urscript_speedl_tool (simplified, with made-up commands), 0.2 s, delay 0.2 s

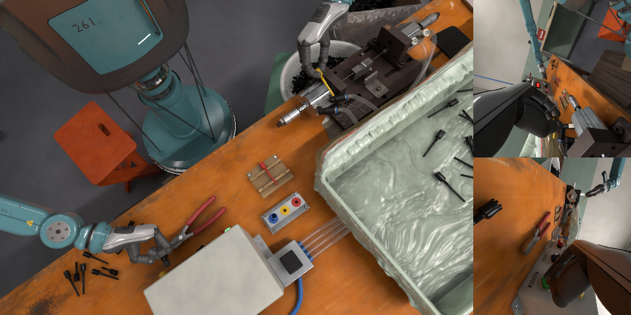R -271 661 3, 46 59 -66, 84 -4 55, 0, tips 21 44 80, 18 48 125, 6 44 74. L 97 579 427, 13 88 -46, 80 18 58, 5, tips 15 -36 124, 22 -56 125, 4 -57 125. Camera 1448, -15 93 35, 99 16 0

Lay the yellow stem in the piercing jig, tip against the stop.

right: speedl(in_tool([0.000, 0.000, 0.000, 0.00, 0.00, 0.00]), a=5)
right: rq_move(255)
right: set_thumb([0.000, 0.000, 0.000])
right: set_index([0.000, 0.000, 0.000])
right: set_middle([0.000, 0.000, 0.000])
left: speedl(in_tool([0.082, 0.234, 0.021, -0.29, -0.33, 0.27]), a=5)
left: rq_move(255)
left: set_thumb([0.000, 0.000, 0.000])
left: set_index([0.000, 0.000, 0.000])
left: set_middle([0.000, 0.000, 0.000])
